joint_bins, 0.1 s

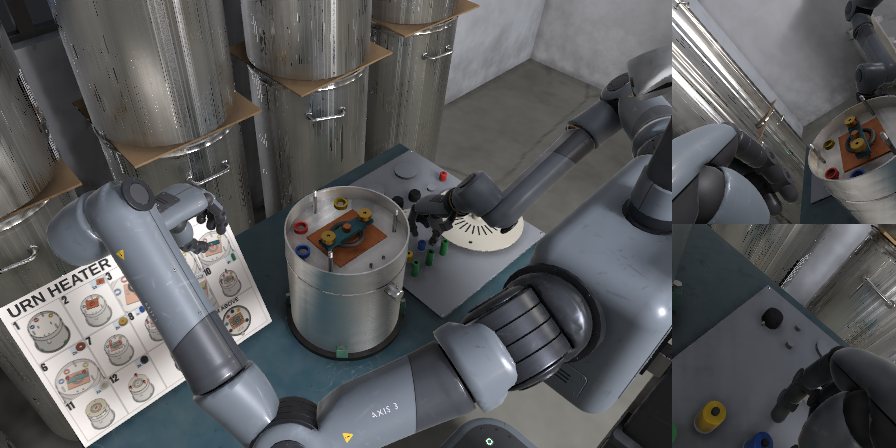R joints 57 68 -99 126 13 -61 103, 481 -148 48, -1 -1 -100, 100 -2 -1, 16, tips 17 24 123, 25 69 125, 6 44 75, -13 40 67. L joints 26 63 17 92 115 -99 -47, 523 367 372, 10 -33 -94, -26 90 -35, 20, tips 17 -29 123, 25 -65 125, 6 -65 124, -14 -66 121. Torso joints 622. Base. Camera -51 624 991, 52 -48 -70, -67 -74 0

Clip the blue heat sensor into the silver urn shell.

128 126 125 125 126 130 130 41 128 128 128 128 128 128 128 128 128 128 128 128 129 128 128 128 128 128 128 53 128 128 128 128 128 128 128 128 128 128 128 128 127 128 128 128
